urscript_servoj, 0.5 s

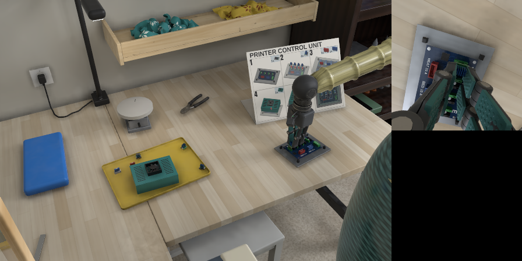R joints 116 68 54 132 88 75 -17, 540 -311 55, 1 0 -100, 97 -22 1, 13. Torso joints 548. Camera 22 687 958, 57 -54 -62, -70 -71 -4
servoj([2.0207, 1.1945, 0.9389, 2.2955, 1.5436, 1.3021, -0.2919])
rq_move(226)
set_torso([0.548])

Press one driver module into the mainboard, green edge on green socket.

servoj([2.0056, 1.1902, 0.9276, 2.2905, 1.5265, 1.2843, -0.2899])
rq_move(255)
